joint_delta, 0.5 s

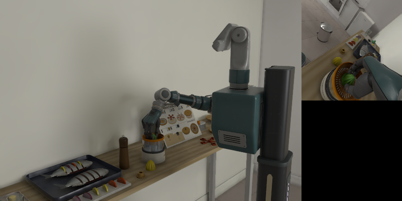R joints 64 44 -59 104 95 -74 -37, 491 -53 122, 2 0 -100, 1 100 1, 26, tips 16 24 124, 23 65 125, 6 65 125, -10 43 56, -22 42 51. Torso joints 586. Base. Camera -310 1103 608, 56 -80 -21, -82 -57 -2

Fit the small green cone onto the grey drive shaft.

R502499500499501498501503t500498500i500502500m500502500r500500500l500500500 B500500500
